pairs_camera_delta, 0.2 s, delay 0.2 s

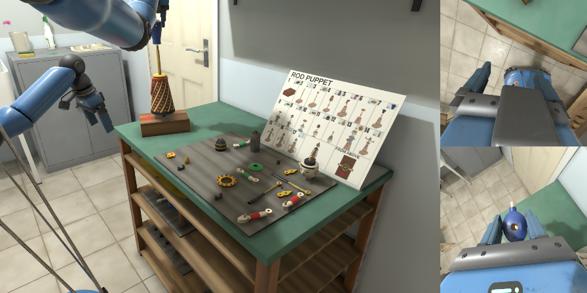R -243 -460 1103, -18 44 88, 96 -12 25, 50. L -425 -78 1063, 16 78 61, 77 28 -57, 94. Base. Camera 520, 0 -89 -45

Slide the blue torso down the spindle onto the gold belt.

R: position x=-1 y=+7 z=+9 rotation rx=+0.4 ry=+0.0 rz=+0.0 grip=-9 | L: position x=+0 y=+0 z=+0 | base forward=+0 left=+0 turn_left=+0.0
